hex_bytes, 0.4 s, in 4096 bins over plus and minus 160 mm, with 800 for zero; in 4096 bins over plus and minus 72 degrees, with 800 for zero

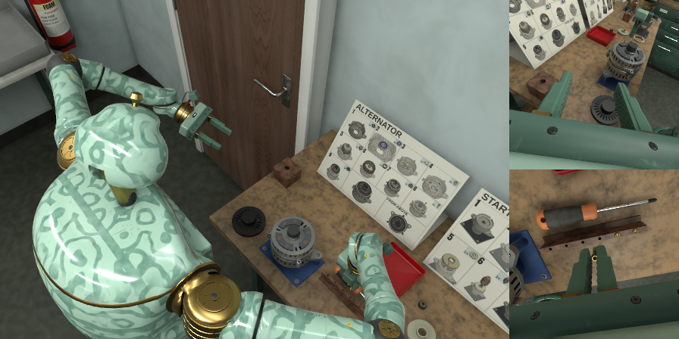R 240 1174 488, 1 100 0, 65 -1 -76, 8. L -128 1012 889, 83 37 -43, -46 1 -89, 54. Base. Camera 1283, -2 80 60, 100 3 0

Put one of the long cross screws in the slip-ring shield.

8C150255F800800800FEF80080080080080080081D800800800
